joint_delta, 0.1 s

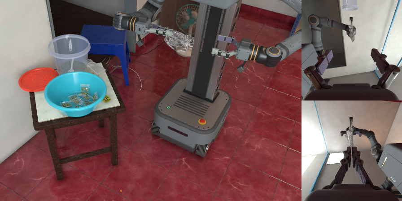R joints 3 17 106 109 -94 108, 395 -58 912, -16 99 0, -99 -16 0, 2. L joints -27 66 119 155 -55 75, 368 144 912, 15 -99 -1, 99 15 0, 106. Torso joints 598. Camera 1461 429 1538, -67 -34 -66, -50 86 6

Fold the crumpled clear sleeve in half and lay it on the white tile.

R500500501499500501502 L499500499504498497500
